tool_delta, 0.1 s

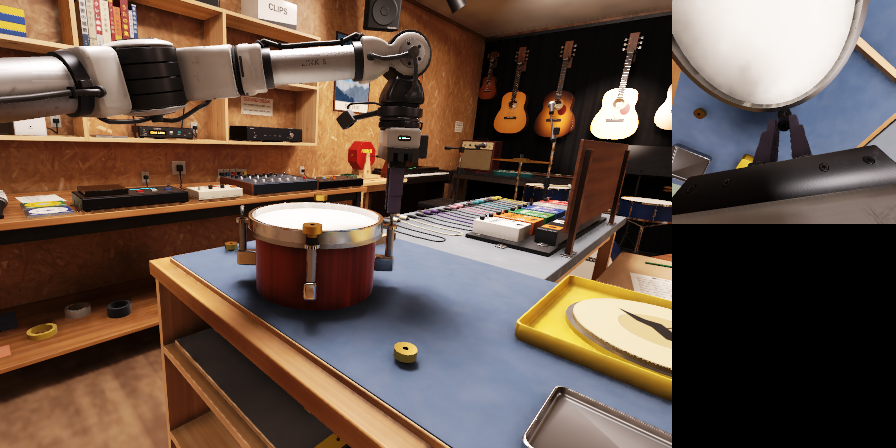R 98 106 584, 1 100 0, 0 0 100, 16. Base. Camera 263, 1 24 97, 100 -5 0

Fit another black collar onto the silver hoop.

R500500504500500500485 B500500500
